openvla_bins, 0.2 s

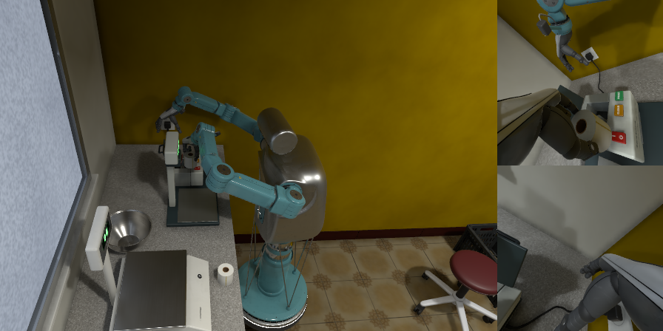R -418 -183 1942, 1 85 52, -99 -6 11, 96, tips 15 -12 123, 21 106 124, 4 106 125. L -280 -48 1781, -10 79 61, 78 44 -44, 35, tips 16 -12 125, 15 -81 125, 6 -44 63. Camera 2178, 9 -79 -61

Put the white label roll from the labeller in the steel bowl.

128 128 128 128 128 128 255 128 128 128 128 128 128 128 128 128 149 149 106 128 125 126 53 128 128 128 128 128 128 128 128 128
